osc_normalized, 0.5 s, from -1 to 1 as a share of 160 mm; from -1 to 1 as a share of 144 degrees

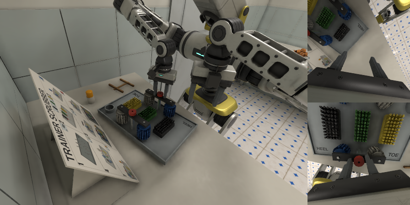R 266 -69 113, 0 0 -100, 52 -86 0, 38. L 280 150 222, 0 0 -100, -68 73 0, 68. Base. Camera 664 355 511, -51 -60 -61, -79 61 7

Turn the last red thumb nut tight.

[0.001, -0.001, 0.004, -0.001, -0.001, 0.429, 0.31, 0.000, 0.000, 0.000, 0.000, 0.000, 0.000, -0.24, 0.000, 0.000, 0.000]
